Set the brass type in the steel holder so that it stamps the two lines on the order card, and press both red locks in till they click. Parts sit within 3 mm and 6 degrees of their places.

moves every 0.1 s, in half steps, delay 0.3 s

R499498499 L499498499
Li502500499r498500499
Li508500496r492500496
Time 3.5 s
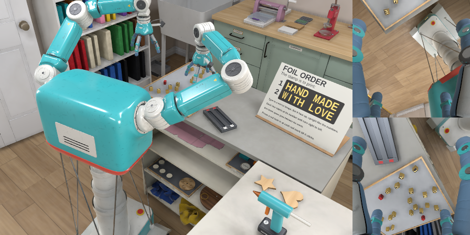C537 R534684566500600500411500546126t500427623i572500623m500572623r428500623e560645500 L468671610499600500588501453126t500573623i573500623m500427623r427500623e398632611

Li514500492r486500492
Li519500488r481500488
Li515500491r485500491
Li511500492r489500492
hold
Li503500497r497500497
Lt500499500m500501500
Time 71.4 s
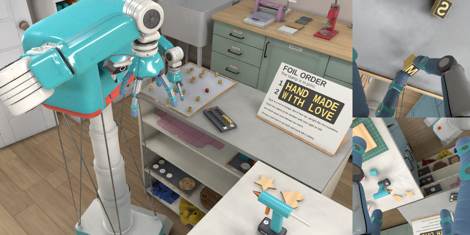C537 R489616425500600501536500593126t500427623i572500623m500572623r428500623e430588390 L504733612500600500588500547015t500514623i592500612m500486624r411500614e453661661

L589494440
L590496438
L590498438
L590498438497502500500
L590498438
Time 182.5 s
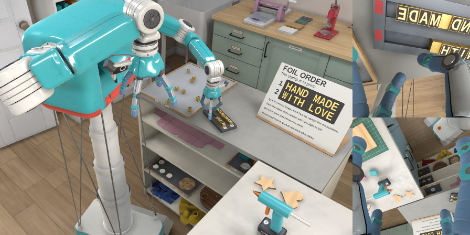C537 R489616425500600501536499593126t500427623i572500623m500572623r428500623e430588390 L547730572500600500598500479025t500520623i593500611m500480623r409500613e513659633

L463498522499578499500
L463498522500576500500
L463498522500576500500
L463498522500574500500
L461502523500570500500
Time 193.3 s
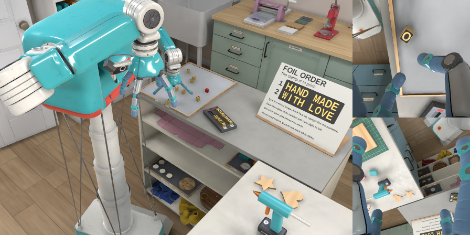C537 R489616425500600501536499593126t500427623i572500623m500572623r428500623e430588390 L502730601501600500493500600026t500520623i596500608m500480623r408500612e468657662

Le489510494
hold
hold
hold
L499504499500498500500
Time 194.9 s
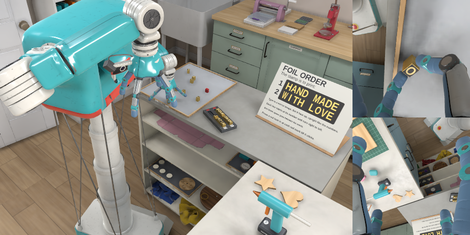C537 R489616425500600501536499593126t500427623i572500623m500572623r428500623e430588390 L497739604500600500478500597019t500516623i596500608m500484624r408500612e452666658

Li497500503r498500498
Lm500505498r499500499
Li495500504
L500488500
L500474500500502500500
L501460499500514500500i498500501r498500498
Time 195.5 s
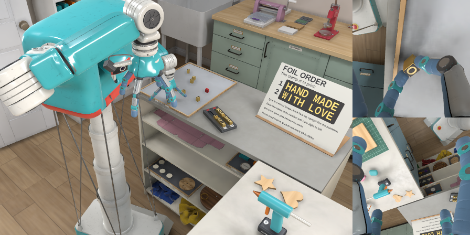C537 R489616425500600501536499593126t500427623i572500623m500572623r428500623e430588390 L497739604500600500478500597015t500515623i594500610m500486623r409500613e452666657

L507452496500526500500
L529452484500534500500
L553460471500540500500
L573474460500546500500
L583488454500548500500
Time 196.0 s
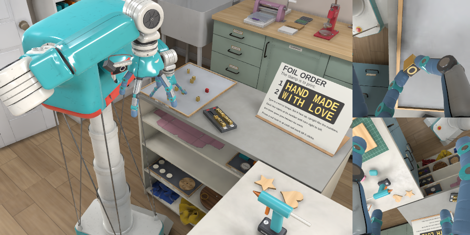C537 R489616425500600501536499593126t500427623i572500623m500572623r428500623e430588390 L497732603500600500488500599015t500515623i589500614m500487623r411500614e455662660

L586496451499550501500
L586498451499552501500
L587496452499554499500
L587496452499554499500
L587498452500552500500
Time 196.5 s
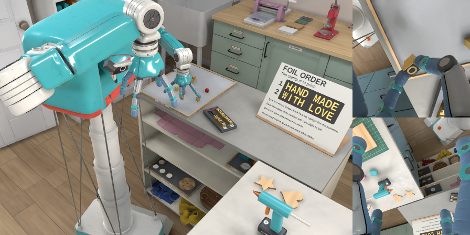C537 R489616425500600501536500593126t500427623i572500623m500572623r428500623e430588390 L517727593500600500530500595015t500515623i589500614m500487623r411500615e478666654

L584498452500548500500
L576502458500546497500
L563506464499544499500m500503499
L547512474499538499500
L533516482499530499500
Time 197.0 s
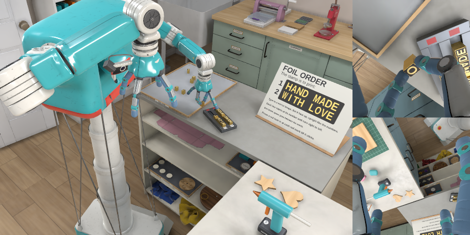C537 R489616425500600501536500593126t500427623i572500623m500572623r428500623e430588390 L541726580499600500572500570015t500515623i589500614m500487623r411500615e501667639

L517516489500518497500
L506510494t500497498
L500502500500500500500
L499498501
hold
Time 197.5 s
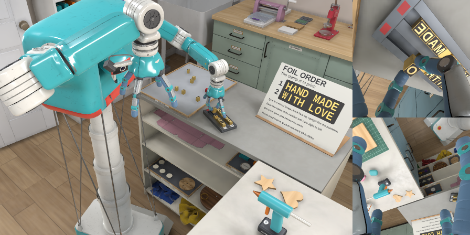C537 R489616425500600501536499593126t500427623i572500623m500572623r428500623e430588390 L553730573500600500590500544015t500515623i589500614m500486623r411500615e509667630

hold
L497500500
L496502499
L496506499
L499510499
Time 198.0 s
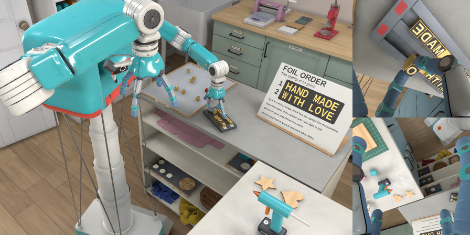C537 R489616425500600501536499593126t500427623i572500623m500572623r428500623e430588390 L554731573500600500590500544015t500515622i589500614m500486624r411500615e510667630

L500512500
L500512500
L499512501
L499512501
L497508500
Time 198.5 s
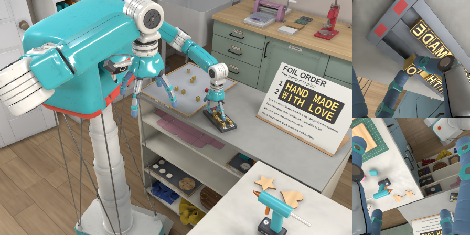C537 R489616425500600501536499593126t500427623i572500623m500572623r428500623e430588390 L553734573500600500590500544015t500515622i589500614m500486624r411500615e509668629

L499506499
L500504497t500498500m500505498
hold
L499498499
L500498500
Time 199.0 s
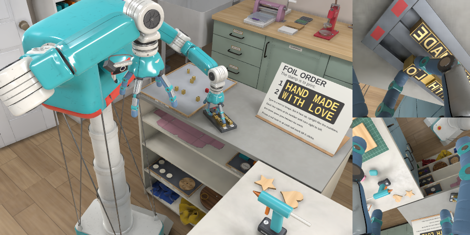C537 R489616425500600501536499593126t500427623i572500623m500572623r428500623e430588390 L553738572500600500590500544015t500514622i589500614m500486624r411500615e509670628

hold
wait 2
L497498500t500498499m500502499r498500499
Lt500499500m500501500r499500500
Lt500502500m500498500
Lt500503500m500497500
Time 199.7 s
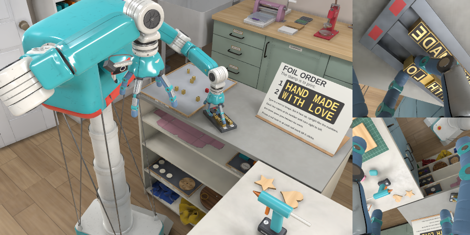C537 R489616425500600501536500593126t500427623i572500623m500572623r428500623e430588390 L554738572500600500590500544015t500515623i589500614m500487623r411500615e509670627

Lt500503500m500497500
hold
hold
Lr499500499
L500492500
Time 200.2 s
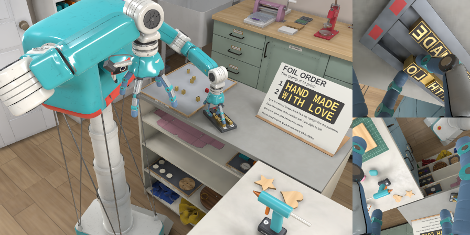C537 R489616425500600501536499593126t500427623i572500623m500572623r428500623e430588390 L553738572500600500590500544021t500518624i589500614m500484624r412500616e509670627

L500480500
L498468510500504500500i501500499m500499500r497500498
L492462524500512500500t500499500i504500497r493500495
L486466544500520500500t500501500i505500497m500497500
L480478566500524500500r493500495
L476488584500528500500i503500497m500498499r496500497
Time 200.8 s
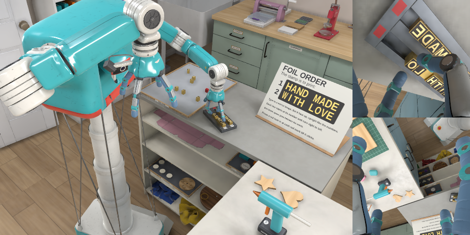C537 R489616425500600501536499593126t500427623i572500623m500572623r428500623e430588390 L553733573500600500591500542022t500519624i590500613m500483624r413500616e509668629

L473494598500532500500r496500496
L471496606499534499500
L470498607499534499500i503500497
L470496607500534500500i503500497
L470496607500536500500r499500499
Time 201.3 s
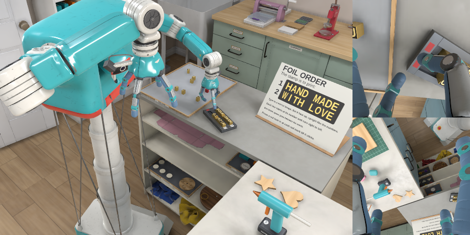C537 R489616425500600501536499593126t500427623i572500623m500572623r428500623e430588390 L547730594500600500598500517025t500519624i593500611m500480623r406500610e503659645

L471498606501536499500
L470498607501536499500
L470498607500536500500
L470498607500534500500
L471498600500532500500
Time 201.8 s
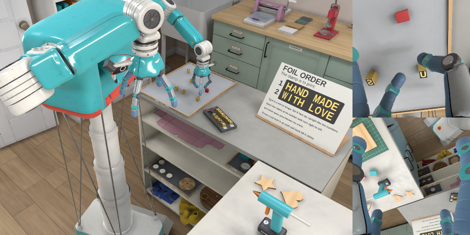C537 R489616425500600501536499593126t500427623i572500623m500572623r428500623e430588390 L539730623500600500599500484026t500520624i592500612m500480623r404500608e491641661

L474502589501530499500
L479508570501528499500
L483512555500524500500
L489514535501516501500
L494514517
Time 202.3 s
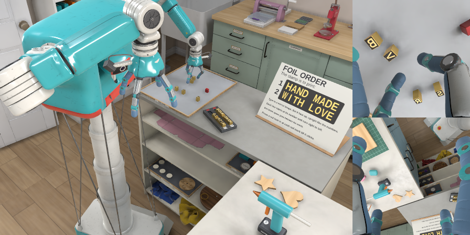C537 R489616425500600501536499593126t500427623i572500623m500572623r428500623e430588390 L531730649500600500589500455026t500520624i592500612m500480623r404500608e484626667

L497508506500502500500
hold
hold
hold
L497502497500498500500
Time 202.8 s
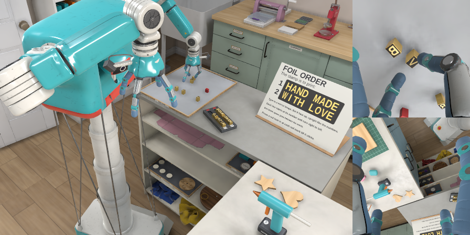C537 R489616425500600501536499593126t500427623i572500623m500572623r428500623e430588390 L529734656500600500584500446026t500520624i592500612m500480623r404500608e482627667

L497506494
L497510494500498500500
L499510499
L499512501
L499514501
L499512499
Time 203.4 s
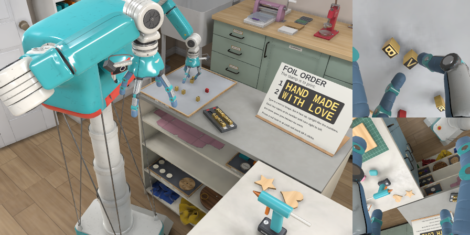C537 R489616425500600501536499593126t500427623i572500623m500572623r428500623e430588390 L529736655500600500585500448026t500520624i592500612m500480623r404500608e482628667

L499508499t500495499m500503500
L499504501t500494499m500504500
L499502501t500494500
Lt500496500m500504500
Lt500496500m500504500
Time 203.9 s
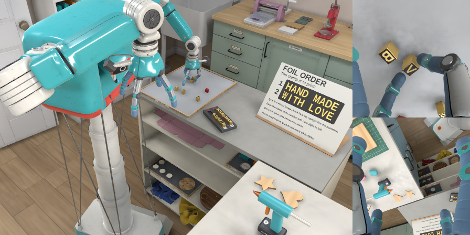C537 R489616425500600501536499593126t500427623i572500623m500572623r428500623e430588390 L529739655500600500585500448022t500517623i592500612m500481623r404500608e482632667

Lt500500499m500502500
Lt500497498i503500497m500503498r501500501
Li502500498r502500502
Lt500496499i501500499m500504498
L500496500r503500503
L500486500r504500503
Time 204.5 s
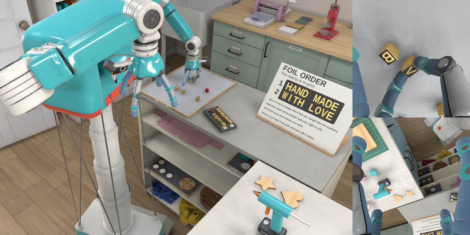C537 R489616425500600501536499593126t500427623i572500623m500572623r428500623e430588390 L529739655500600500585500448015t500513623i592500612m500484623r404500609e482632667

L500472500500498500500i502500499r505500504
L500458497500492500500
L504448487500484500500
L512450463500476500500
L518462435500474500500
